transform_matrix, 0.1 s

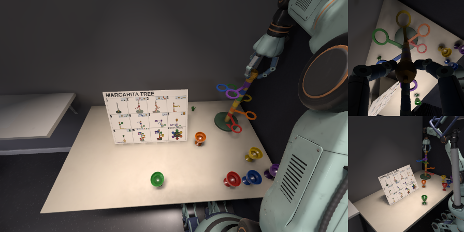R 505 -166 362, 1 0 -100, -100 7 -1, 37, tips 0 -27 146, 23 13 148, -23 12 147. Base. Camera 56 205 666, 62 -4 -79, -6 -100 0
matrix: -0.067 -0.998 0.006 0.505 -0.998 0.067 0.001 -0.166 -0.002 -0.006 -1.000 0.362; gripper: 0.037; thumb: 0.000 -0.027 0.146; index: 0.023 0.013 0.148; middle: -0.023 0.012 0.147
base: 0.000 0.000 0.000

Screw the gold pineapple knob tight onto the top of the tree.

matrix: -0.177 -0.984 0.006 0.506 -0.984 0.177 0.001 -0.166 -0.002 -0.006 -1.000 0.362; gripper: 0.022; thumb: 0.000 -0.017 0.143; index: 0.011 0.007 0.142; middle: -0.015 0.006 0.143
